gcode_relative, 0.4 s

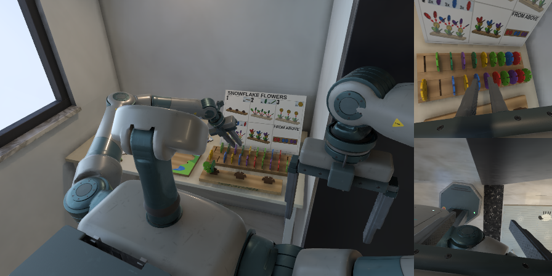R 186 -277 421, 0 0 -100, 0 -100 0, 128. L 773 131 131, 42 -33 -85, 13 -90 41, 22. Base. Camera -216 -247 845, 74 40 -54, 44 -89 -5

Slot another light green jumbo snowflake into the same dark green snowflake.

T1 G91 G1 X-0.1 Y-0.8 Z-0.2
T2 G91 G1 X52.7 Y-64.9 Z-15.1 A14.5 B0.2 C1.0 S22.5
